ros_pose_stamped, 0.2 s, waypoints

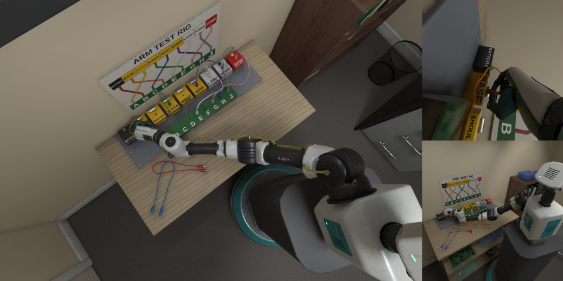R 599 -611 67, 9 -89 -46, 99 2 15, 0, tips 16 36 106, 18 58 108, 7 44 66, -10 41 58, -22 41 52. Base. Camera 391 -245 1096, -7 -18 -98, -95 30 1
pose: {position: {x: 0.5991, y: -0.6110, z: 0.0675}, orientation: {x: 0.625, y: 0.581, z: -0.316, w: 0.414}}
gripper: {position: 0.0002}
thumb: {thumb_x: 0.0165, thumb_y: 0.0358, thumb_z: 0.1063}
index: {index_x: 0.0183, index_y: 0.0580, index_z: 0.1078}
middle: {middle_x: 0.0066, middle_y: 0.0439, middle_z: 0.0657}
ring: {ring_x: -0.0097, ring_y: 0.0414, ring_z: 0.0580}
little: {little_x: -0.0217, little_y: 0.0410, little_z: 0.0525}
base: {forward: 0.0000, left: 0.0000, turn_left: 0.000}

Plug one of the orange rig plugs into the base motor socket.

pose: {position: {x: 0.5963, y: -0.5889, z: 0.0787}, orientation: {x: 0.625, y: 0.581, z: -0.316, w: 0.415}}
gripper: {position: 0.0105}
thumb: {thumb_x: 0.0175, thumb_y: 0.0278, thumb_z: 0.1073}
index: {index_x: 0.0173, index_y: 0.0660, index_z: 0.1077}
middle: {middle_x: 0.0066, middle_y: 0.0429, middle_z: 0.0716}
ring: {ring_x: -0.0097, ring_y: 0.0404, ring_z: 0.0650}
little: {little_x: -0.0221, little_y: 0.0396, little_z: 0.0554}
